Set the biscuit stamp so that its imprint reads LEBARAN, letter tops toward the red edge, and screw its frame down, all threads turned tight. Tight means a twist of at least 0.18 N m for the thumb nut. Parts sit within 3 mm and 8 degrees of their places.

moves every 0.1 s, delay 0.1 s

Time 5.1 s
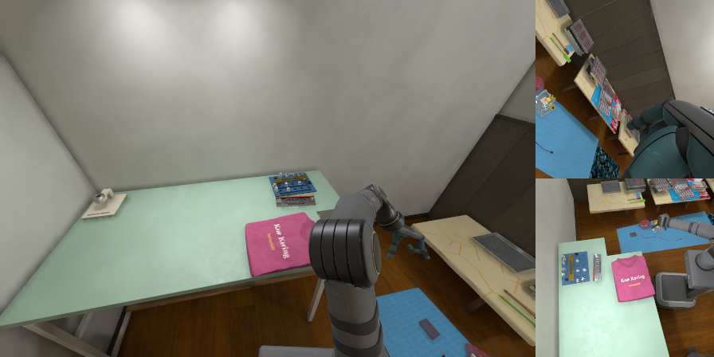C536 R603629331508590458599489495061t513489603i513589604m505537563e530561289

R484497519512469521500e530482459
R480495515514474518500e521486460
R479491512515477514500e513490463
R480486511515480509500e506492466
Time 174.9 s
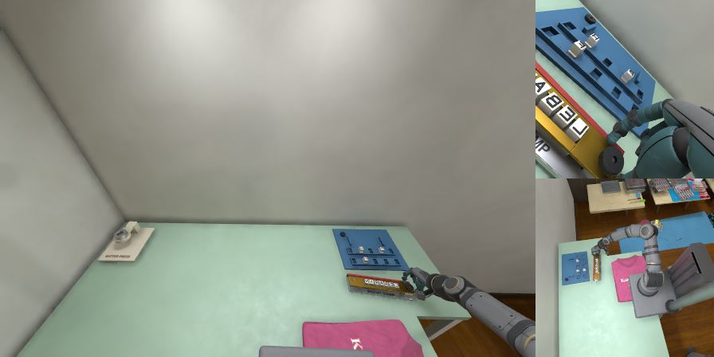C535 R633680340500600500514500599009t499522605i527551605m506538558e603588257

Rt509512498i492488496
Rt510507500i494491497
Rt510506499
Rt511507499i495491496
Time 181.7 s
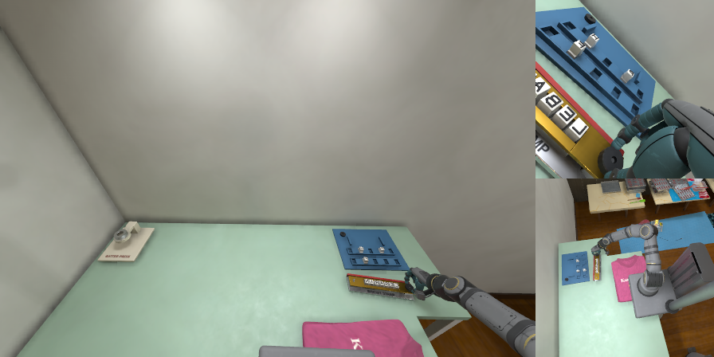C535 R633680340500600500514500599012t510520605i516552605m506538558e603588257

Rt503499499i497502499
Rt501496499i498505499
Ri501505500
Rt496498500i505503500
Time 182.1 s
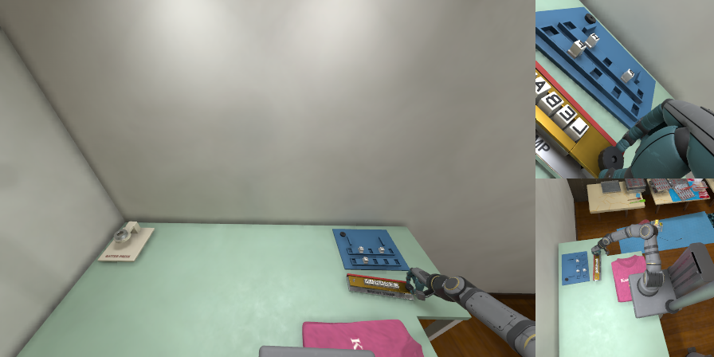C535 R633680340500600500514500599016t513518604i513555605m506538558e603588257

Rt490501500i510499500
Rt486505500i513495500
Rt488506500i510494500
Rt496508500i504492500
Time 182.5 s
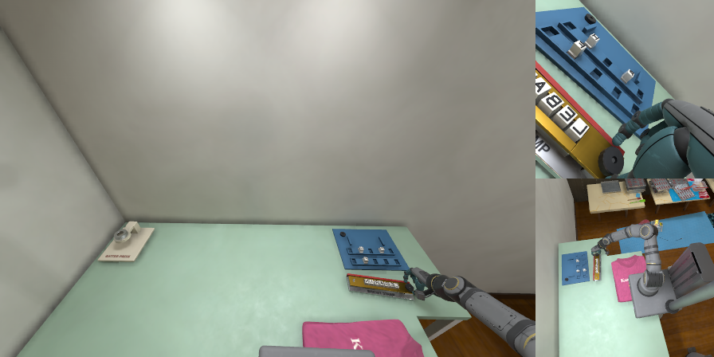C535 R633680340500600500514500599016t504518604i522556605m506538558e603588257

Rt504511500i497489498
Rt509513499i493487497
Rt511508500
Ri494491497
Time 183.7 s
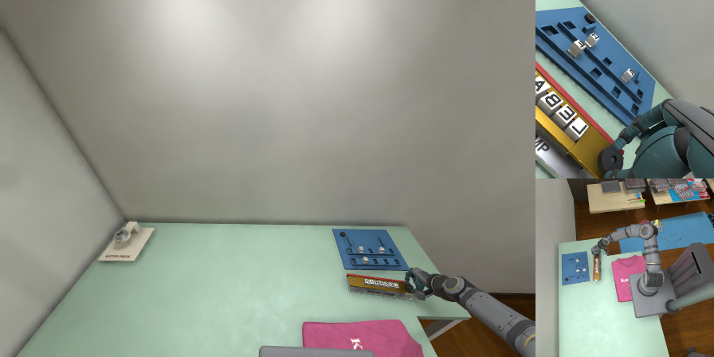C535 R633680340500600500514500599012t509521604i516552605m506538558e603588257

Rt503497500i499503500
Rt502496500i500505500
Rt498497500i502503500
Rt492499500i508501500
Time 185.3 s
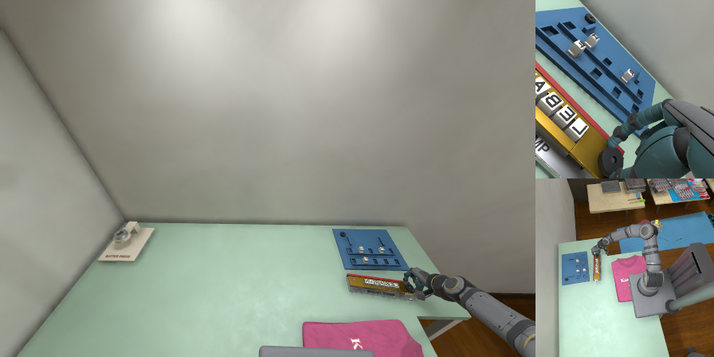C535 R633680340500600500514500599008t504523605i522550605m506538558e603588257

Rt511511497
Ri496489496
Rt508513496
Rt503499500i498502500
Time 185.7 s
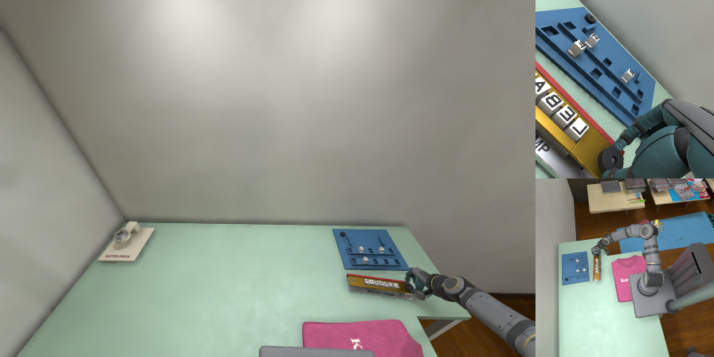C535 R633680340500600500514500599012t512520605i514552605m506538558e603588257

Rt501496500i499505500
Rt499496500i501505500
Rt495498500i506503500
Rt489502500i511499500
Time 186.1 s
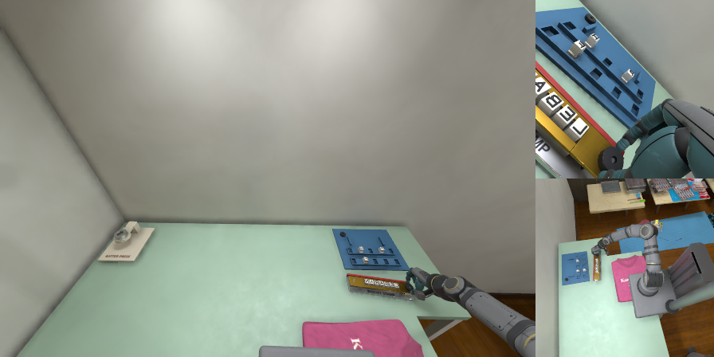C535 R633680340500600500514500599018t513516605i513557605m506538558e603588257

Rt486506500i513494500
Rt489508500i509493500
Rt497509500i502492499
Rt506511499i496489497
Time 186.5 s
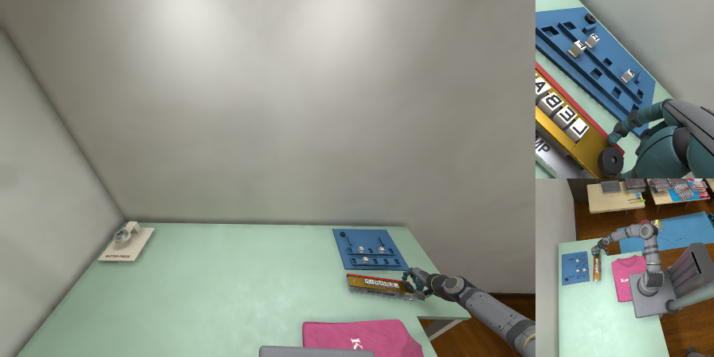C535 R633680340500600500514500599011t498521605i527552606m506538558e603588257

Rt510513498i493487496
Rt510507499i494491497
Rt510506499
Rt511507499i494491496
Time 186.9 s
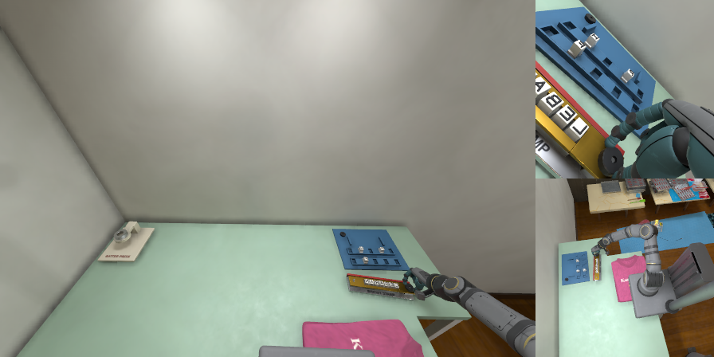C535 R633680340500600500514500599004t501526605i525548605m506538558e603588257

Ri494491496
Rt511509498i494491496
Rt511509497i493491496
Rt511511497
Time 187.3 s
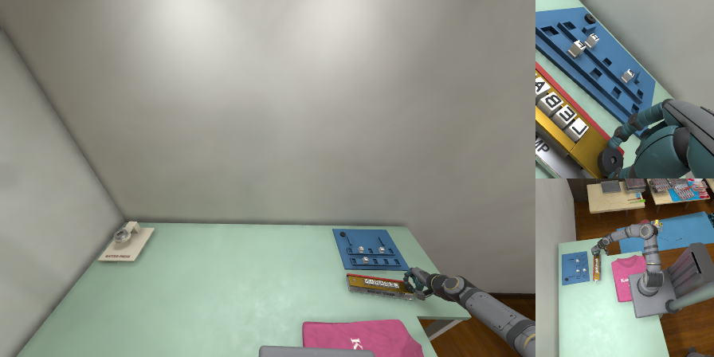C535 R633680340500600500514500599008t504523605i522550605m506538558e603588257

Rt510512497i495489496
Rt509513497i498489496
Rt503499499i497501499
Rt502497499i499504499
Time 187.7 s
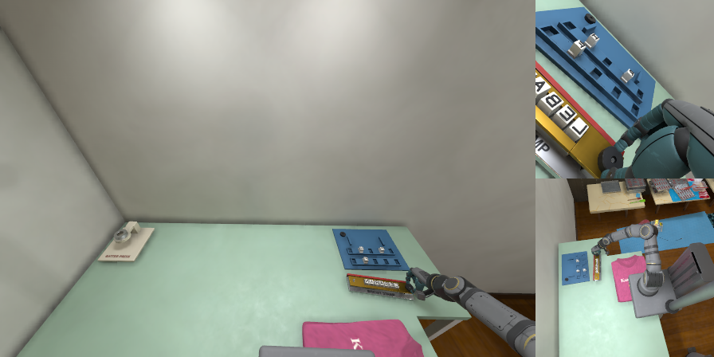C535 R633680340500600500514500599012t512520605i513553605m506538558e603588257

Rt501496500i500505500
Rt497497500i504503500
Rt491500500i509500500
Rt486504500i513496500
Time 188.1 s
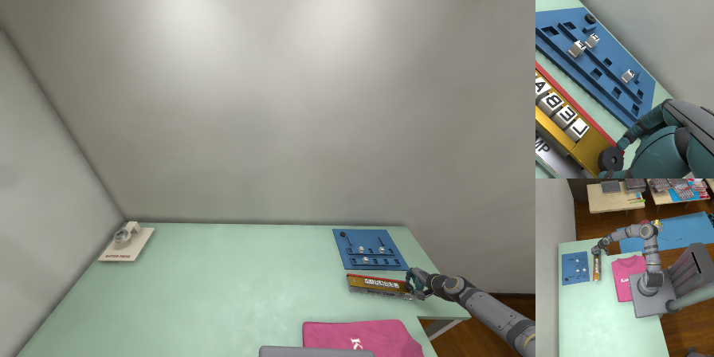C535 R633680340500600500514500599018t513516605i514557605m506538558e603588257

Rt487507500i511494500
Rt494508500i505493500
Rt502511499i498490498
Rt509513499i494488497
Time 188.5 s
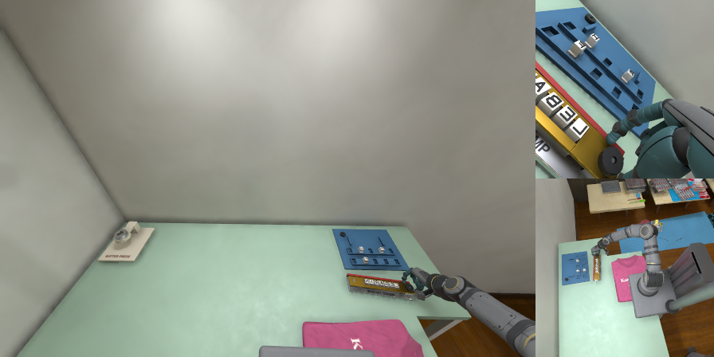C535 R633680340500600500514500599011t498521605i527552605m506538558e603588257

Rt511508500i494490497
Rt510507500i494491497
Rt511507499
Ri494491496
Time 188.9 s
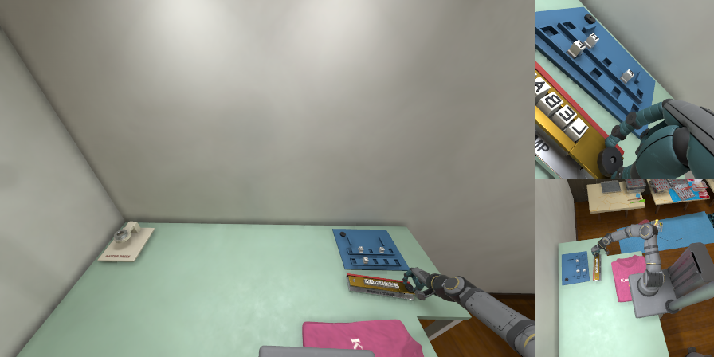C535 R633680340500600500514500599005t502525605i525549605m506538558e603588257

R499501500t511508498i493491496
Rt512509497
Rt512509497i494490496
Rt511511497i495489496
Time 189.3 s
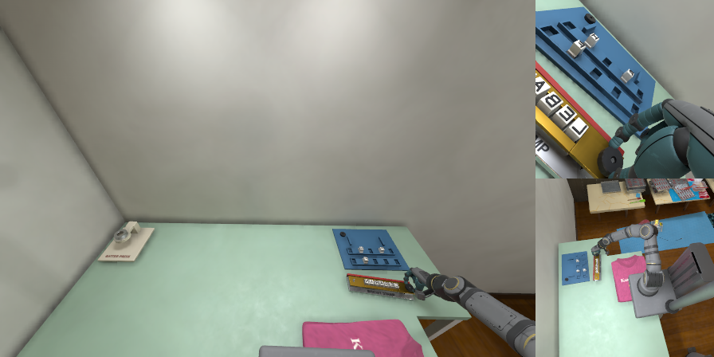C535 R633680340500600500514500599009t504523605i520551606m506538558e603588257

Rt510512497
Rt505499500i496501500
Rt504497500i498503500
Rt503495500i499505500
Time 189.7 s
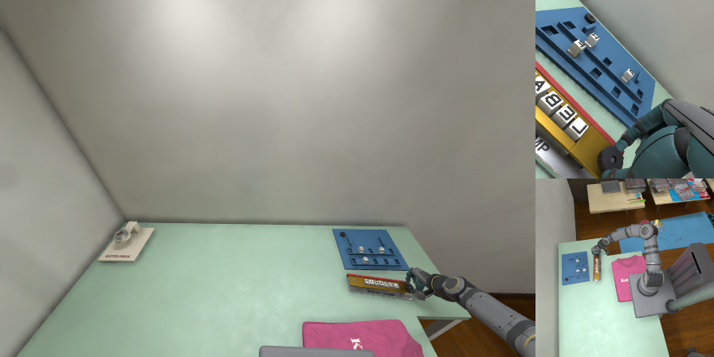C535 R633680340500600500514500599014t511519605i513554606m506538558e603588257

Rt500497500i501503499
Rt494499500i507501500
Rt488503500i512497500
Rt486506500i513494500
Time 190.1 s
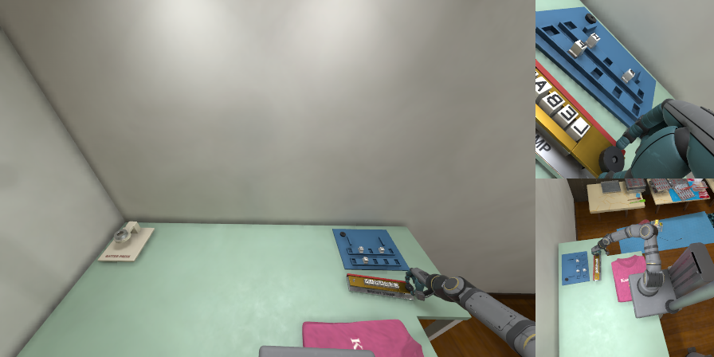C535 R633680340500600500514500599018t509516605i517557605m506538558e603588257

Rt491507500i508493500
Rt499509500i501492499
Rt507512499i495489497
Rt510513499i493487496
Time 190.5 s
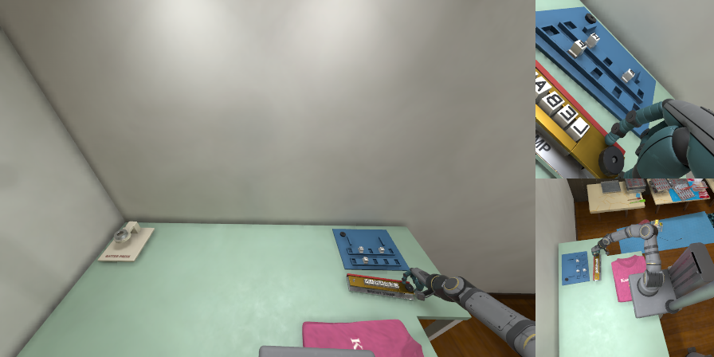C535 R633680340500600500514500599006t500524605i526549605m506538558e603588257

Rt510507499i494491497
hold
Rt510507499i493491496
Rt510508498i493491496
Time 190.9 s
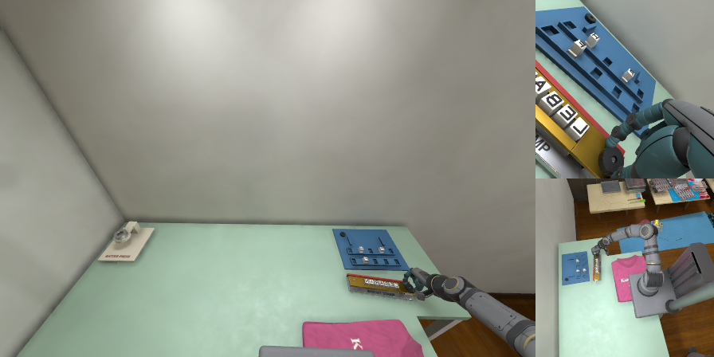C535 R633680340500600500514500599005t502525605i525548605m506538558e603588257

Rt511509497i493491495
Rt511510497i494491495
Rt511511497i495490496
Rt510512497
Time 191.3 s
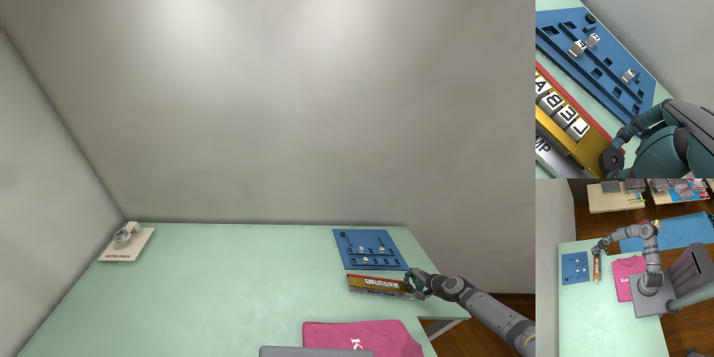C535 R633680340500600500514500599011t508521605i518552605m506538558e603588257

Ri498489496
Rt503499500i498501500
Rt501496500i498504500
Rt500496500i500505500
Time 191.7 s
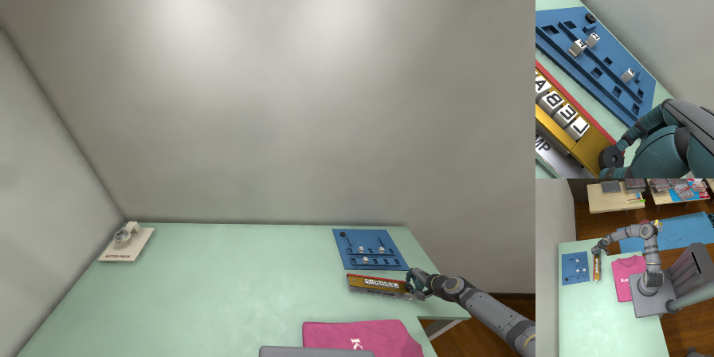C535 R633680340500600500514500599014t513519605i513554605m506538558e603588257

Rt495498500i504503500
Rt490501500i510499500
Rt486505500i513495500
Rt488507500i511494500
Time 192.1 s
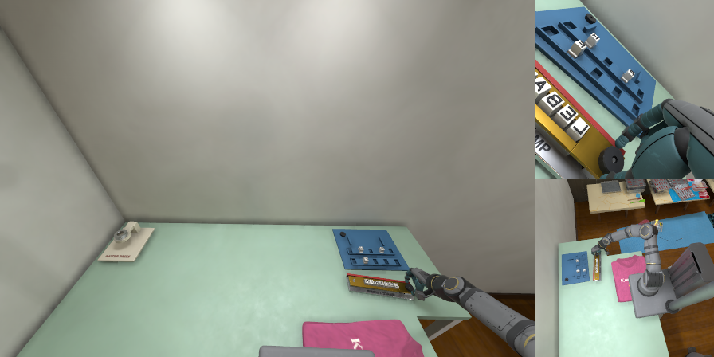C535 R633680340500600500514500599018t506517605i520557606m506538558e603588257

Rt496508499i504492499
Rt504511499i497489498
Rt510513498i493487496
Rt511507500
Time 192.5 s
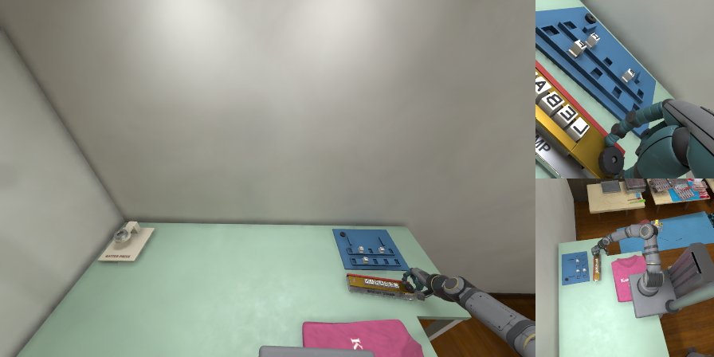C535 R633680340500600500514500599004t500526605i526548605m506538558e603588257

Ri494491497
Rt510507499
Rt510507498i493491496
Rt511508498i493491496
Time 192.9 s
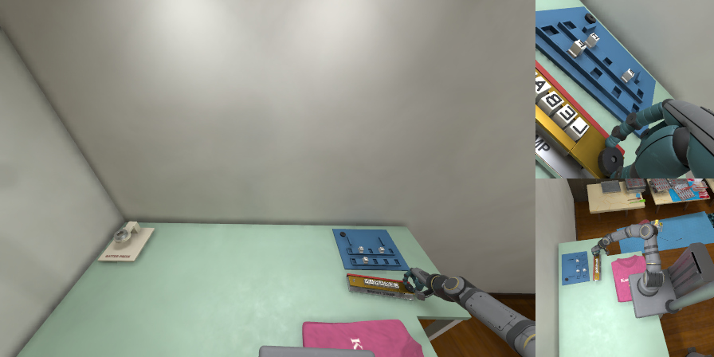C535 R633680340500600500514500599006t503525605i525549606m506538558e603588257

Rt511509497i493491495
Rt511510497i494490495
Rt510511497i495489496
Rt509512497i497489496
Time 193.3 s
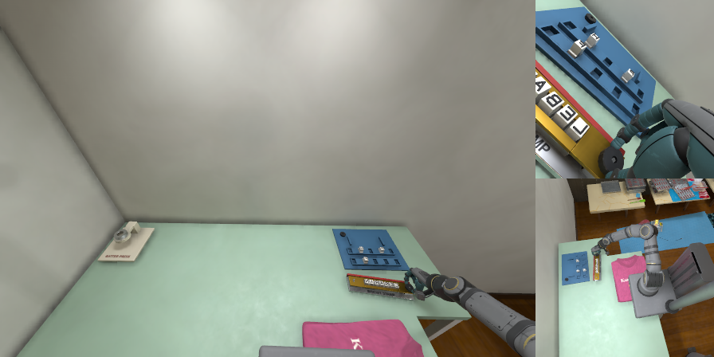C535 R633680340500600500514500599011t509521605i517552605m506538558e603588257

Rt504500500i497501500
Rt502497500i499503500
Rt501496500i499505500
Rt498497500i502503500
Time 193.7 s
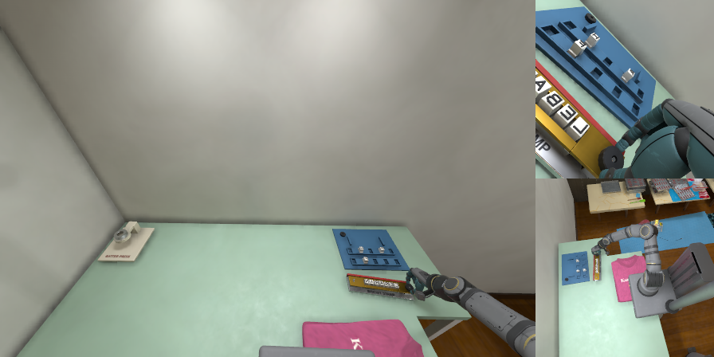C535 R633680340500600500514500599015t513518605i513555605m506538558e603588257

Rt492499500i508501500
Rt487503500i513497500
Rt486506500i512494500
Rt492508499i506493499
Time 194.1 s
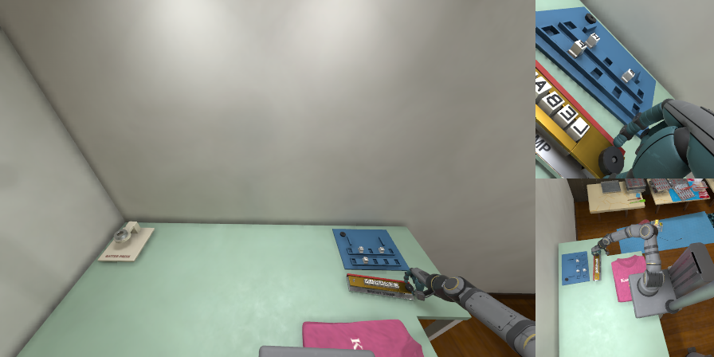C535 R633680340500600500514500599018t506517605i520556606m506538558e603588257

Rt501510499i499490498
Rt508513499i494488497
Rt510512499i493488497
Rt510507500i494491497
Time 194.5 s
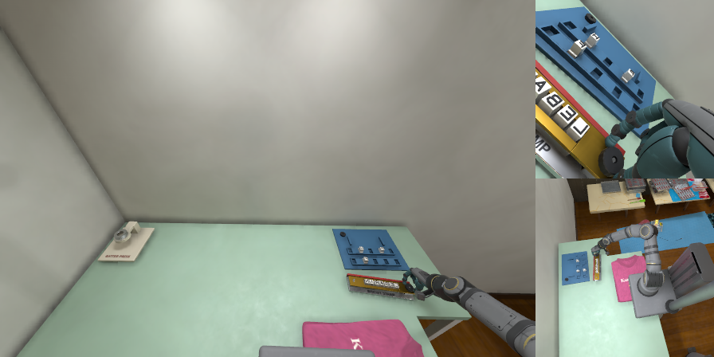C535 R633680340500600500514500599004t500526605i525548605m506538558e603588257

Rt511507499
Ri494491496
Rt511507498
Rt512508498i494490496
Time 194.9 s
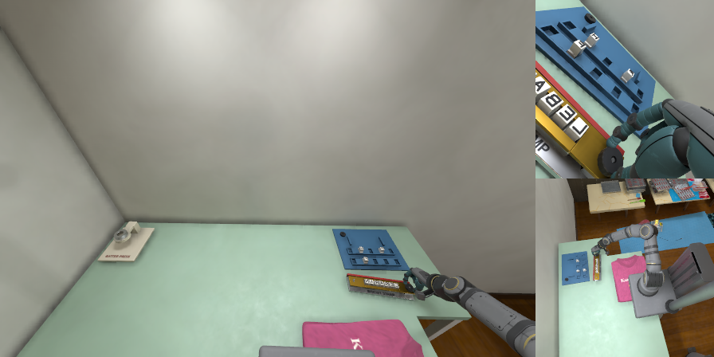C535 R633680340500600500514500599007t503524605i522550606m506538558e603588257

Rt512509497i494490495
Rt512510497
Ri496489496
hold
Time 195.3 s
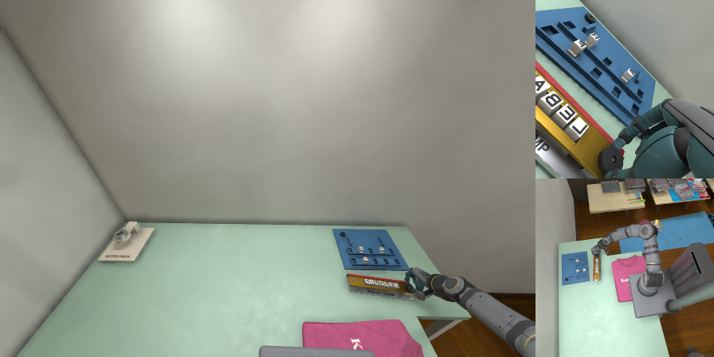C535 R633680340500600500514500599012t509521605i516553605m506538558e603588257

Rt504498500i498502500
Rt502495500i499505500
Rt500495500i501504500
Rt495498500i506502500
